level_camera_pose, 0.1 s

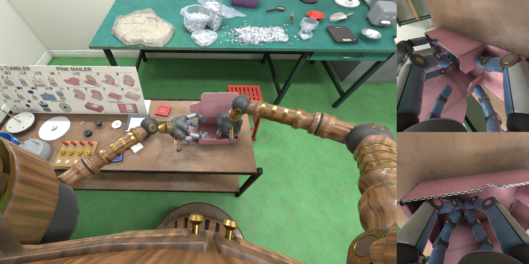R 142 835 510, -14 98 13, -64 -19 75, 14, tips 0 -16 178, 18 0 179, 0 18 179, -19 0 179. L 7 795 500, 79 54 28, -31 75 -58, 82, tips 0 51 179, 50 0 179, 0 -51 178, -51 0 179. Base. Camera 857, 0 85 52, 100 0 0
R536709378486598513436481575014t500500500i500500500m500500500r500500500 L502699375579554528469575442082t500500500i500500500m500500500r500500500 B500500500

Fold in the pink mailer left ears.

R536712377485598513436481575035t500480509r497503502 L508699375584550520467577446081
